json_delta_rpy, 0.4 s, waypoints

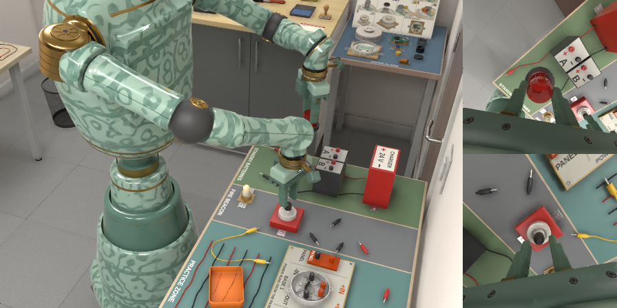R 488 6 82, -1 0 -100, -26 -97 1, 31. L 438 245 189, 0 1 -100, 73 -69 0, 40. Base. Camera 881 -988 1046, -39 69 -61, 87 49 0

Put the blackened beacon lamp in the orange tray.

{"right": {"position": {"x": 2.9, "y": 0.2, "z": -30.7}, "rotation": {"roll": 0.4, "pitch": -0.4, "yaw": -0.1}}, "left": {"position": {"x": 0.0, "y": 0.0, "z": 0.1}, "grip": 0.33}}
